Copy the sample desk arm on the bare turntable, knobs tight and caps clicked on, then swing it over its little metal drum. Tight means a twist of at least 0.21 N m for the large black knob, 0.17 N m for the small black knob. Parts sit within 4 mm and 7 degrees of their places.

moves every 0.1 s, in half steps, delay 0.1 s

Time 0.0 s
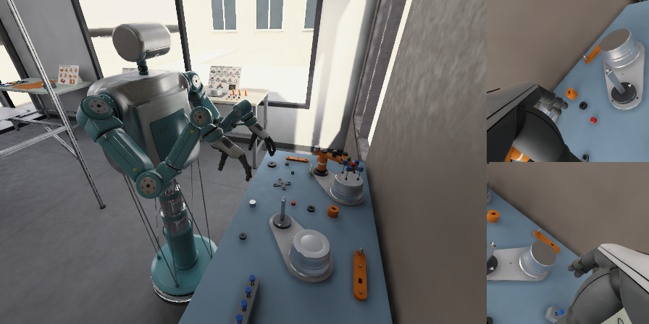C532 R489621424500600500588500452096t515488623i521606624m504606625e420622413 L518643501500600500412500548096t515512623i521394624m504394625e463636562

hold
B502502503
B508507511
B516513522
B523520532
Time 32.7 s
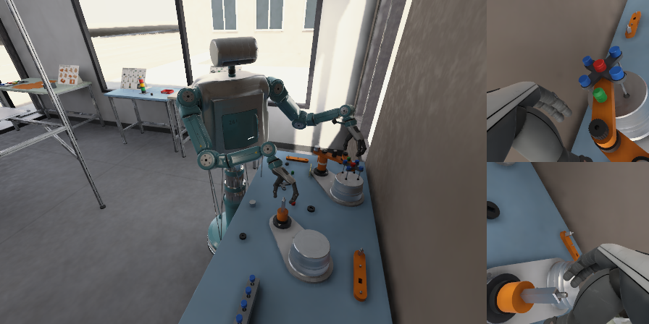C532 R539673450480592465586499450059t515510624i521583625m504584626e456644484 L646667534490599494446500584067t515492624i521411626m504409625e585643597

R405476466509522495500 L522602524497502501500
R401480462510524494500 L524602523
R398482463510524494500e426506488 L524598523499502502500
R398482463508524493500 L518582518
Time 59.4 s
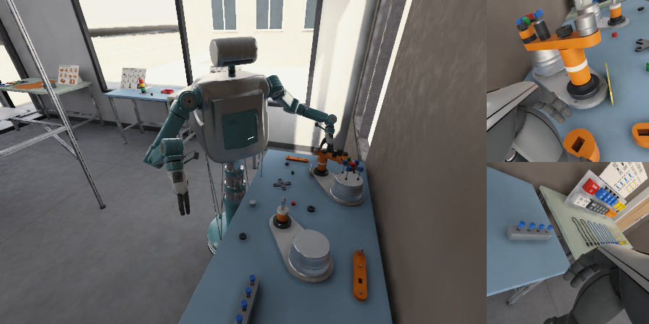C532 R442652417500600500525500403059t515510624i521584625m504584626e394640488 L626699589466594494481500598063t515493624i521414625m504414626e576630628

L499532502499502497500t500496500i500505500m500505500
L501526503t500496500i500505500m500506500
L500516500500500500500t500496500i500505500m500506500
L500508500t500496500i500505500m500506500
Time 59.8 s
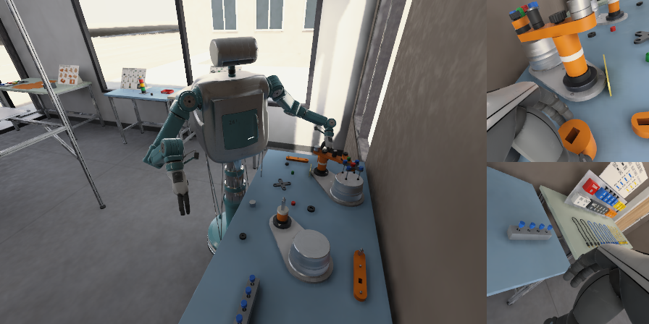C532 R442652417500600500525500403059t515510624i521584625m504584626e394640488 L626705589467594494482500598054t515488624i521420625m504420626e577633624

L500502500t500496500i500505500m500506500
Lt500496500i500505500m500501500
Lt500497500i500502500m500502499
Lt500490499i500505499m500503499
Lt501484497i500509498m500506498
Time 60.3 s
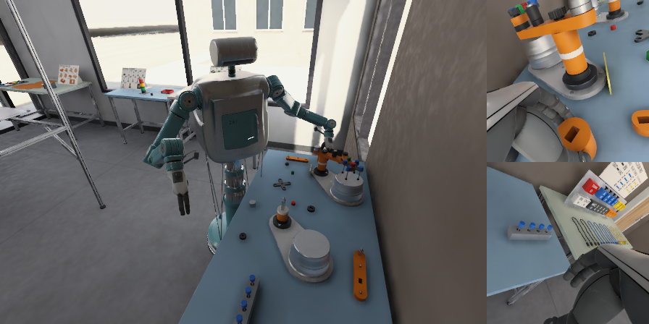C532 R442652417500600500525500403059t515510624i521584625m504584626e394640488 L626706589467594494481500598046t515486625i521424626m504425626e578633624

Lt501483497i500510498m500506498
Lt501482497i500512498m500508498
L500488500
L500462500
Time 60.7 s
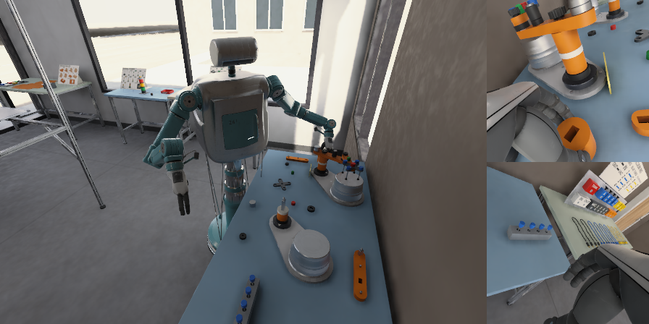C532 R442652417500600500525500403059t515510624i521584625m504584626e394640488 L626706589467594494481500598043t515484624i521425625m504425625e578633624

L500432500e490468538
L500406500e491456545
L500392500
L500390500
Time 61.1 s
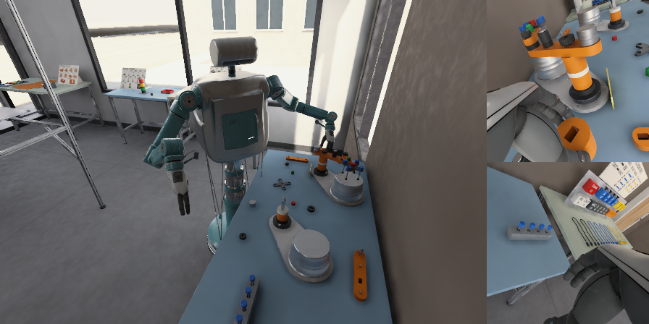C532 R442652417500600500525500403059t515510624i521584625m504584626e394640488 L626691589467594494481500598043t515484624i522426625m504426625e576627631

L498390495
L493392488
L484398474e491488513
L473410455499498502500e488500507
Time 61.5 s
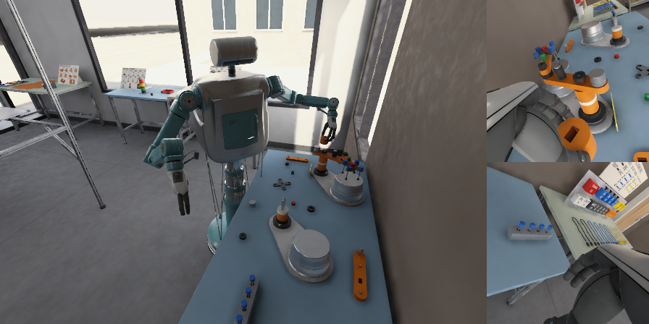C532 R442652417500600500525500403059t515510624i521584625m504584626e394640488 L625668587467594494481500598043t515484624i522426625m504426625e574619637

L462430437500494500500
L452456421500492500500
L446478411499492502500
L443492407497492501500
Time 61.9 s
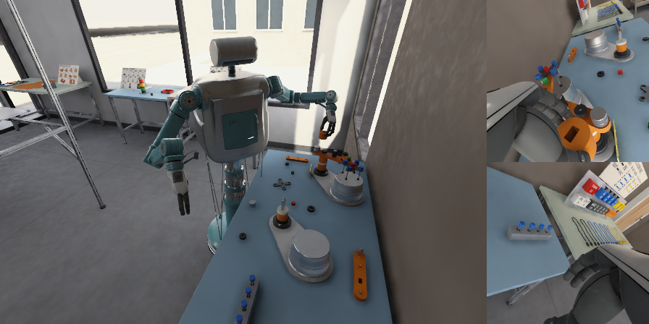C532 R442652417500600500525500403059t515510624i521584625m504584626e394640488 L617655573468594493477499597043t515484624i522426625m504426625e571619639

L441498406497492501500
L441500406497494501500
L442500405497494501500
L442500405500492500500
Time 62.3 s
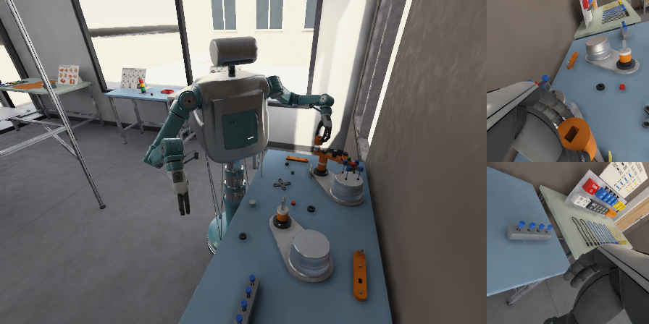C532 R442652417500600500525500403059t515510624i521584625m504584626e394640488 L604654553468594491473500596043t515484624i522426625m504426625e572622637

L444500405500492500500e544496475
L444498405498492499500
L442498405497492501500
L442500405497492501500
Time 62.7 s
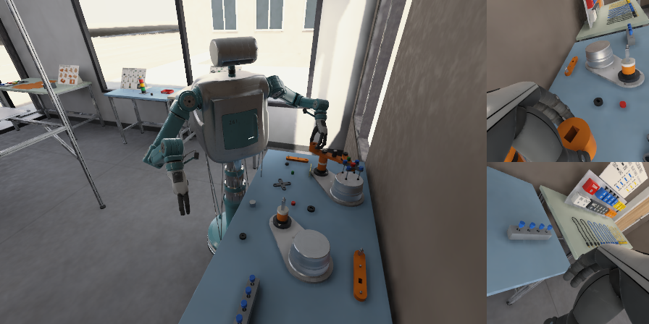C532 R442652417500600500525500403059t515510624i521584625m504584626e394640488 L594654536468594490468499595043t515484624i522426625m504426625e581621631

L444500405498494499500
L447500409498494499500t502482497i499511498
L450500415500492500500e551516407
L451500418500492500500e525548401
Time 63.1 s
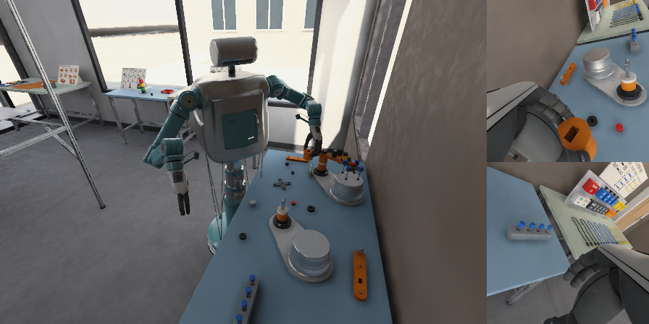C532 R442652417500600500525500403059t515510624i521584625m504584626e394640488 L581654516469594488463500593043t515484624i522426625m504426625e595620617

L452500416498494499500
L448500412498494499500
L445498408498492499500
L442498405500492500500
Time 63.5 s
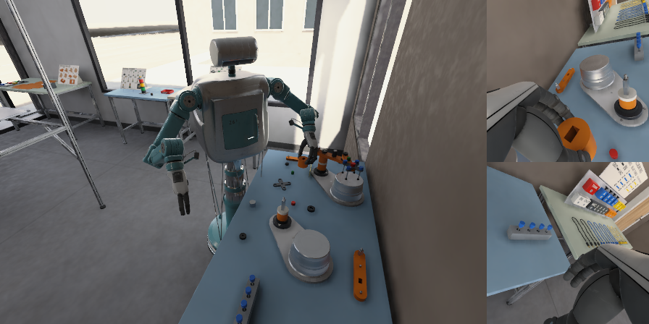C532 R442652417500600500525500403059t515510624i521584625m504584626e394640488 L569655496469594486458500591043t516484624i521426625m504426625e597632594

L441498406500494500500
L441498406498494499500
L441498406498492499500
L441498406500492500500
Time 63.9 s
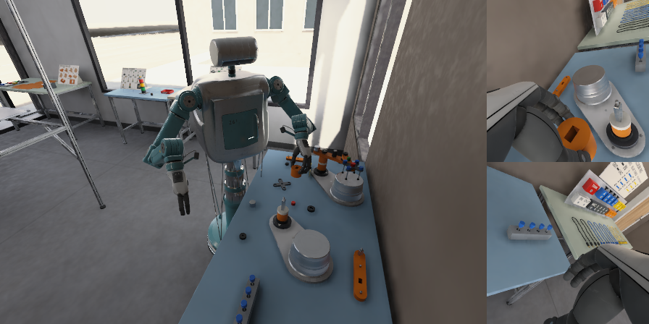C532 R442652417500600500525500403059t515510624i521584625m504584626e394640488 L557654476471594484453500588043t516484624i521426625m504426625e588642568

L441500406500492500500
L443506407497492501500
L447514414497494501500
L464532442
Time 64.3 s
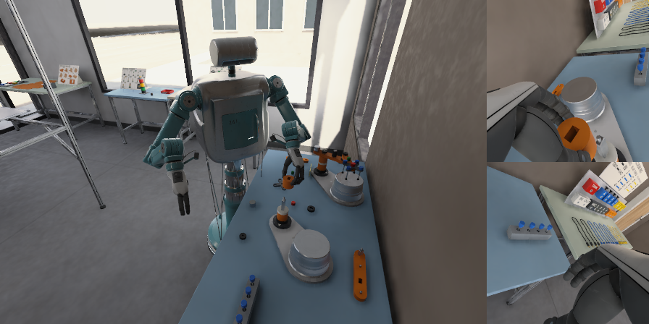C532 R442652417500600500525500403059t515510624i521584625m504584626e394640488 L545655456471594483448500586043t516484624i521426625m504426625e576643546

L484548474
L498538495
L502516501
L502502501500498500500
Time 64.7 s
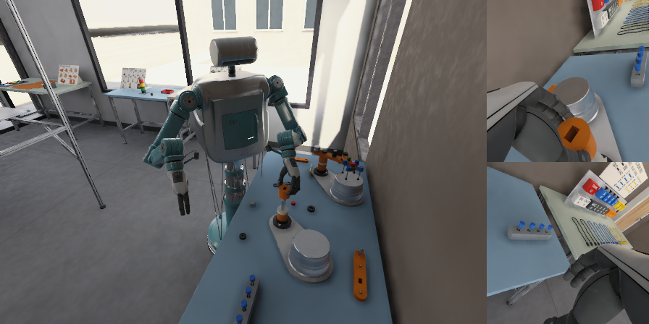C532 R442652417500600500525500403059t515510624i521584625m504584626e394640488 L541662450471594482448500585043t516484624i521426625m504426625e570644542

hold
hold
L500512500498500499500
L499526502499500497500
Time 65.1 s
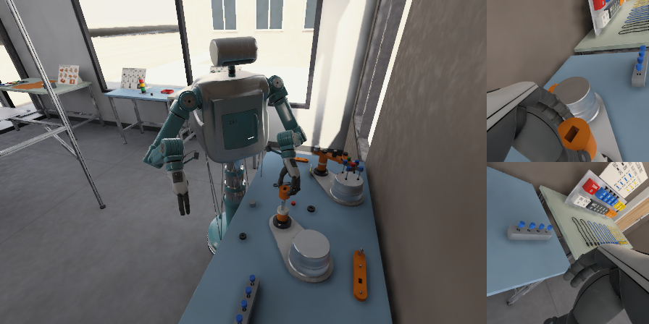C532 R442652417500600500525500403059t515510624i521584625m504584626e394640488 L541663450472594482447500585043t516484624i521426625m504426625e569645542

L499528502
L500524500
L500528500
L500536500
